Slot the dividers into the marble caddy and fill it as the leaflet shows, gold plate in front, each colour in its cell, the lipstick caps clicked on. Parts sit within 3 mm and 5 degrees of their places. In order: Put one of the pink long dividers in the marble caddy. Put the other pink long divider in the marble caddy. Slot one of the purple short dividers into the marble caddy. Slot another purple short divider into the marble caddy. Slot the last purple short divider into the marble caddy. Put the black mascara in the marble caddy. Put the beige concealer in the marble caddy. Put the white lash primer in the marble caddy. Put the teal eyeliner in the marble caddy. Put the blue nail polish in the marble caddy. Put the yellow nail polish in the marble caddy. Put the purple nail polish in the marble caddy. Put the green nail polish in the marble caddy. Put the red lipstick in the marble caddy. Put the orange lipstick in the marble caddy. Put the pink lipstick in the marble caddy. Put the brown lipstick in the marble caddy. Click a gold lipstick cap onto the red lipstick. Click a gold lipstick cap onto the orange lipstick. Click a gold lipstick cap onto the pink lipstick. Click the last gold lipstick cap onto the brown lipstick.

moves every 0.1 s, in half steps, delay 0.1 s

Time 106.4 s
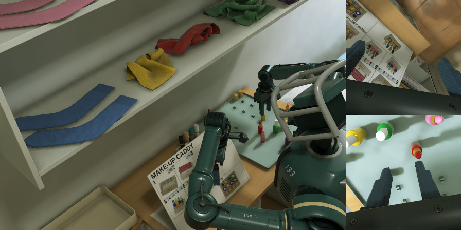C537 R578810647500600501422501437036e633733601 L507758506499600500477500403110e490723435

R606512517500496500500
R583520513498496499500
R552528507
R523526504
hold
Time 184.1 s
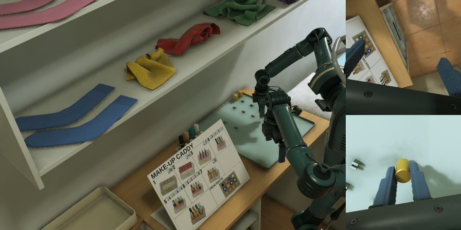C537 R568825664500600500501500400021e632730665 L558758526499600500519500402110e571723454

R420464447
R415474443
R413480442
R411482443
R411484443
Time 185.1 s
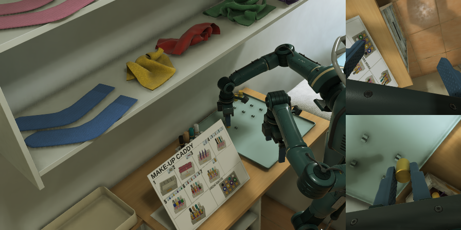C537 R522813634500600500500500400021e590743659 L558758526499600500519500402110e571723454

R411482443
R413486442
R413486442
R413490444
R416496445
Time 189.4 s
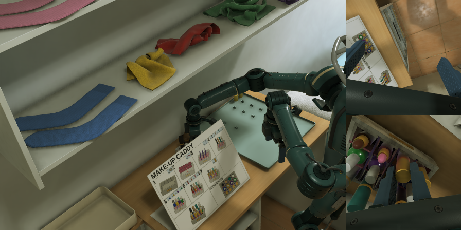C537 R487819612500600501501501400021e559751631 L558758526499600500519500402110e571723454

hold
hold
R500504500
R500508500
R500512500
R500510500
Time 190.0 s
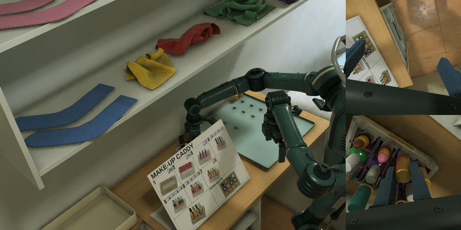C537 R487820612500600501500501400021e559752630 L558758526499600500519500402110e571723454

R500506500
hold
hold
R500502500500500500510
R500502500500500500509
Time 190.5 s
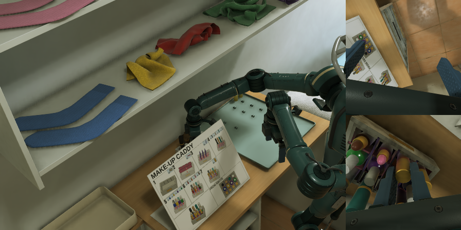C537 R487821612500600501500501400025e559752630 L558758526499600500519500402110e571723454

hold
hold
R500488500
R500470500
R503448507
R511430519
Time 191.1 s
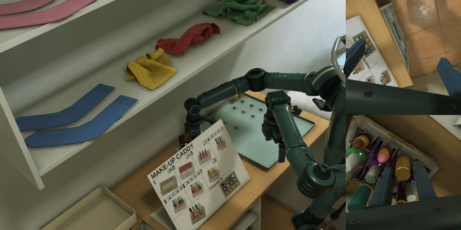C537 R487817612500600501501501400030e559750632 L558758526499600500519500402110e571723454

R522434543501504502500
R537452569502510504500
R547476586502516504500e559480567
R551494593502520504500e563484563
R551506593502522504500
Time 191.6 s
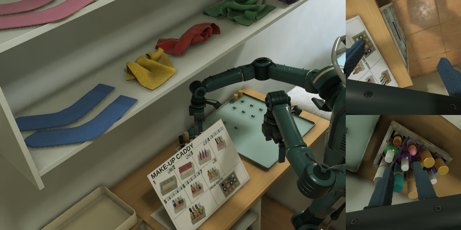C537 R498805630497600502490502401030e572744647 L558758526499600500519500402110e571723454

R551514593503522505500
R553518592503522505500
R553516592503522505500
R551516593501524506500
R551516593501524506500
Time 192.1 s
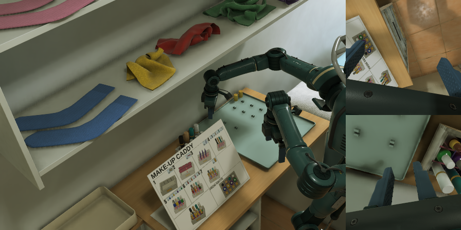C537 R510808652492600505471503404030e590743658 L558758526499600500519500402110e571723454

R551516593503522505500
R550516591503522505500
R551516593503522505500
R552516595503522505500
R553516592503524505500
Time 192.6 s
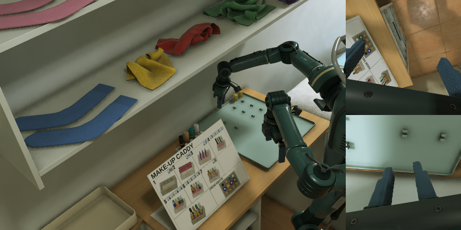C537 R526813680488599509450502413030e604740664 L558758526499600500519500402110e571723454

R553516592503524505500
R551516593503522505500
R551518593503522505500
R549524590503520505500
R547528584503516505500
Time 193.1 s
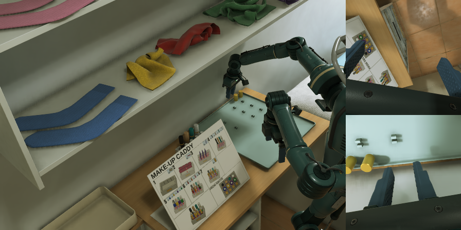C537 R540818705486598514433501426030e610738665 L558758526499600500519500402110e571723454

R538532566502510504500
R524532542
R510522522
R503510507
hold
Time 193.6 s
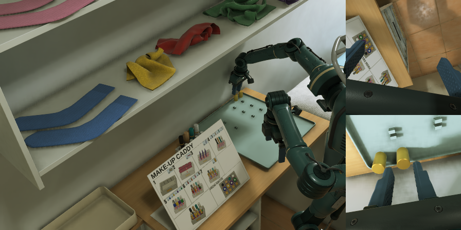C537 R545825715485598515430500429030e607740664 L558758526499600500519500402110e571723454

hold
hold
R497518499
R496536497
R496540497499500498500
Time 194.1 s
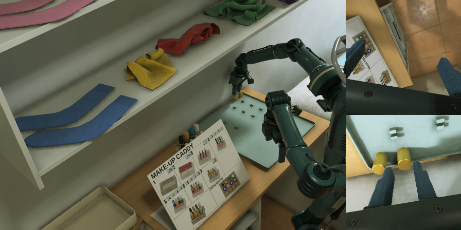C537 R545827715485598515430500429030e605741664 L558758526499600500519500402110e571723454

R500532500
R500516500
R500504500
R500500500
R500500500500500500470
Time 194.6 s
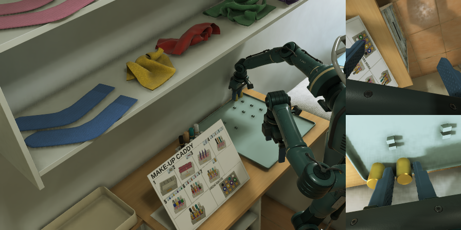C537 R545832715486598515430501429030e603743663 L558758526499600500519500402110e571723454

hold
hold
hold
R500496500
R500480500
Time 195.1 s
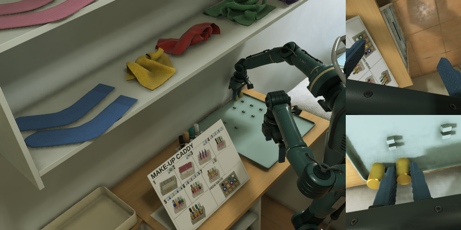C537 R545832715486598515430501429021e603743663 L558758526499600500519500402110e571723454

R500460500
R498448496
R491446486
R479454461500496500500
R466462432500492500500
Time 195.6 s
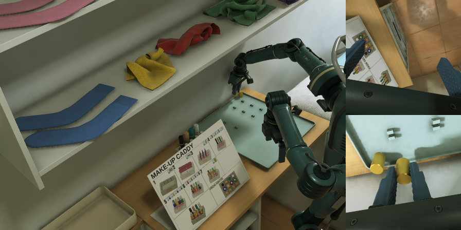C537 R543820711485598515431501428021e609738665 L558758526499600500519500402110e571723454

R454472413500484500500e512498503
R448478405500478500500e501504502
R449484402500474500500
R448486401500472500500
R448490399500472500500
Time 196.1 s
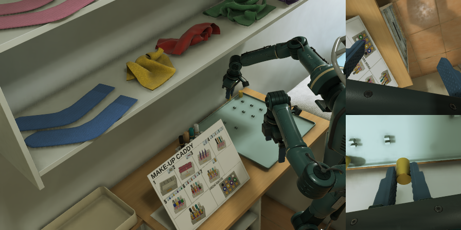C537 R530814686483598513446501416021e609738665 L558758526499600500519500402110e571723454

R446490400498474501500
R448490401497474499500
R448488401499474498500
R448488401500474500500e452510487
R448488401500474500500e450508484
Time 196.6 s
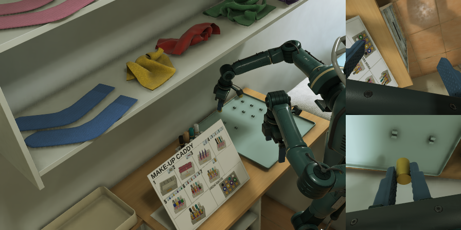C537 R517812662481598508466501406021e599741662 L558758526499600500519500402110e571723454

R448488401500474500500e447506481
R448490401500474500500
R448490401500472500500
R448492401500474500500
R450498404498478501500
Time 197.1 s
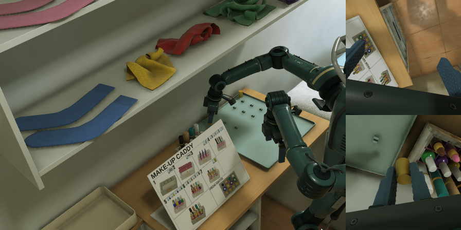C537 R503809635480598503491501400021e583744655 L558758526499600500519500402110e571723454

R455506411498484501500
R467516436500490500500
R480520463
R493514486
R497506495
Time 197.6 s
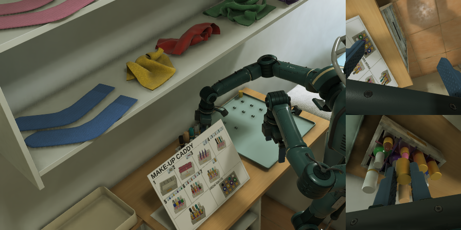C537 R494812618479598501501501400021e573747647 L558758526499600500519500402110e571723454

hold
hold
R500508500
R501518502
R501526502
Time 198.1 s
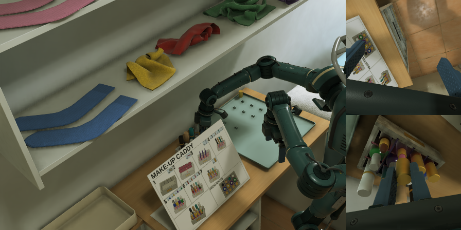C537 R494814618479598501501501400021e573748647 L558758526499600500519500402110e571723454

R500526500
R499524498
R499518498
R500512500
hold
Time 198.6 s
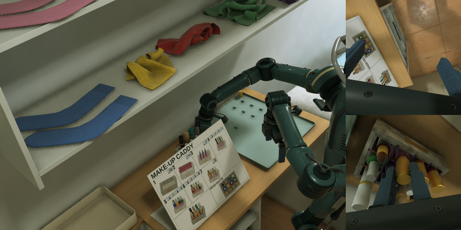C537 R493819618479598501501501400021e572750646 L558758526499600500519500402110e571723454

hold
hold
R500506500
R500512500
R500516500
R498516501
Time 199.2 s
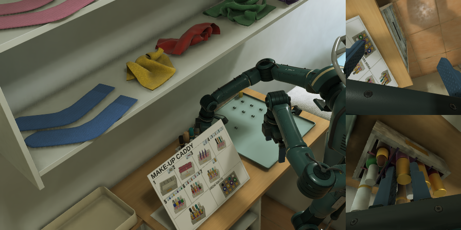C537 R493821618479598501501501400021e572750646 L558758526499600500519500402110e571723454

R498522501
R498526501
R500526500
hold
R503518501
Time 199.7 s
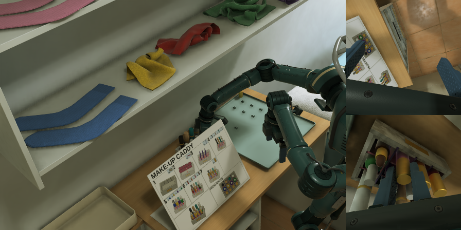C537 R493821618478598501501501400021e572751646 L558758526499600500519500402110e571723454

R503508501
R503502501e501492502
R503496501
R503490501
R502486499
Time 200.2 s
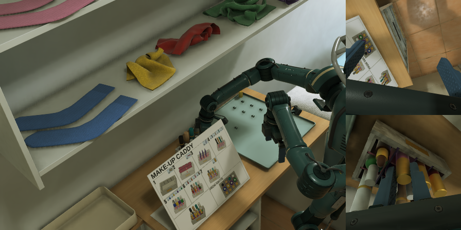C537 R493820618479598501501501400021e572749646 L558758526499600500519500402110e571723454

hold
R500496500
hold
hold
R500504500499500503500
R499508498
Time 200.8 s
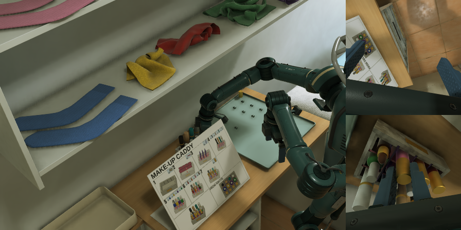C537 R494819618479598501501501400021e572749647 L558758526499600500519500402110e571723454

R499512498499500503500
R500510500501500502500
R500506500
R500502500
hold
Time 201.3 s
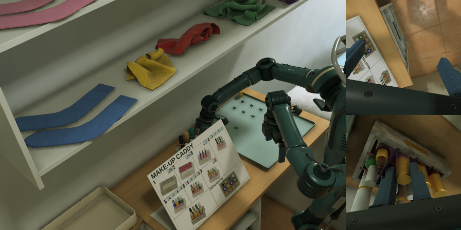C537 R494821618477597501501501400021e573750647 L558758526499600500519500402110e571723454

hold
R500502500500500500510
R500502500500500500509
hold
hold
R500488500
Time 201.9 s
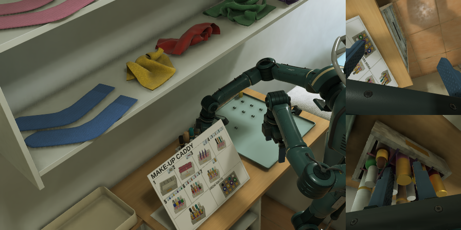C537 R494821618477597501501501400030e573750647 L558758526499600500519500402110e571723454

R500468500
R503456507
R511454519
R522464543500504500510
R537480569500512500500
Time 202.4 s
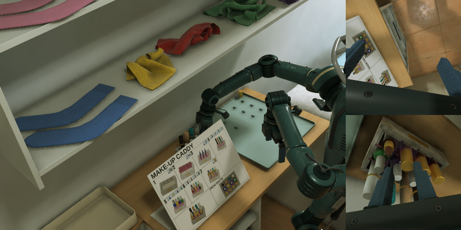C537 R497811624477597501498501400037e577746650 L558758526499600500519500402110e571723454

R548496588499520498500
R553504592499522498500
R551508593500522500500
R552508595500522500500
R552508595499522498500
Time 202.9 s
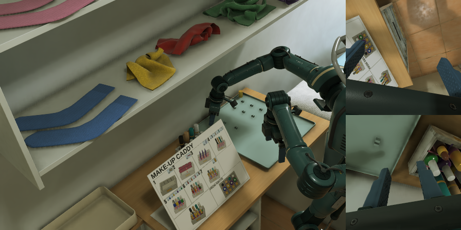C537 R510812646478597505480501402040e593743660 L558758526499600500519500402110e571723454

R554508594499522498500
R554508594500522500500
R552510595500522500500
R552510595500520500500
R554508594499520498500
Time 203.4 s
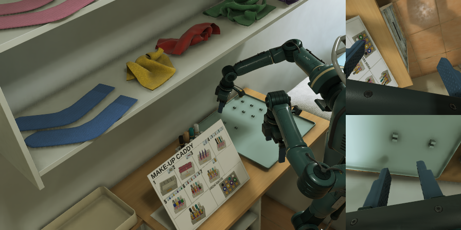C537 R524815672480598509461500408040e607739664 L558758526499600500519500402110e571723454

R554508594499522498500
R554508594502522499500
R551508593502522499500e524498504
R551508593500522500500
R551508593500522500500
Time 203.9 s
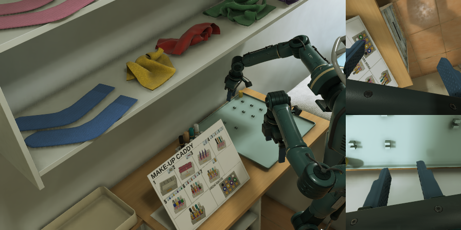C537 R538817697482598512443500418040e614737665 L558758526499600500519500402110e571723454

R554508596500522500500
R552514591499520498500
R547522586499518498500
R536528567502512499500
R522530541502506499500
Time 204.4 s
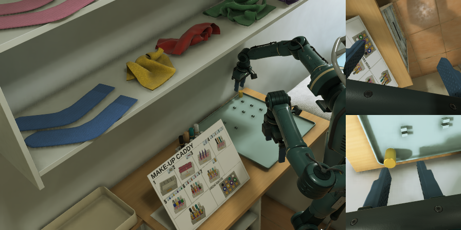C537 R551821720485598514430500428040e611739665 L558758526499600500519500402110e571723454

R510524517
R503512505
R501504502
hold
hold
R499518498
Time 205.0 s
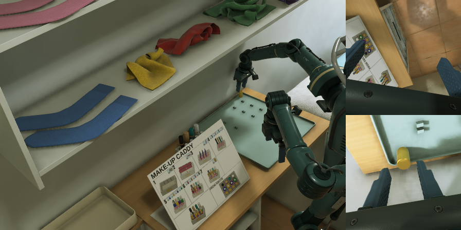C537 R553824722486598515430501429040e608740665 L558758526499600500519500402110e571723454

R501536497
R502540499
R501532502
R500518500
hold
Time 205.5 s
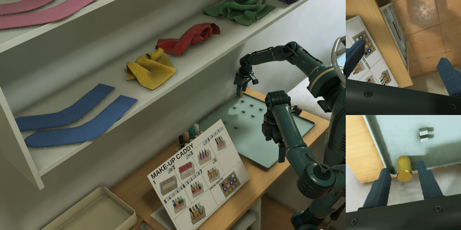C537 R553832722486598515430501429040e604744663 L558758526499600500519500402110e571723454

hold
R500500500500500500460
hold
R500500500
hold
